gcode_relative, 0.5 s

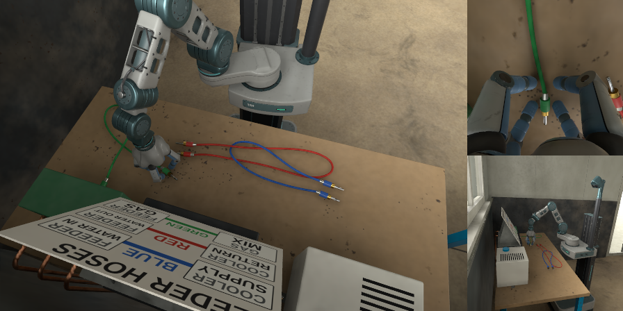R 458 -274 20, 0 0 -100, -30 95 0, 44, tips 0 -32 157, 31 0 157, 0 32 158, -32 0 157. Base. Camera 790 71 830, -45 -12 -88, -19 98 -4

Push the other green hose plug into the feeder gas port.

G91 G1 X0.1 Y0.1 Z-1.4 A0.0 B0.0 C0.0 S34.2
M100 (thumb) 0.0 5.3 -0.2
M100 (index) -4.1 0.0 0.1
M100 (middle) 0.0 -4.9 0.1
M100 (ring) 4.2 0.0 0.0
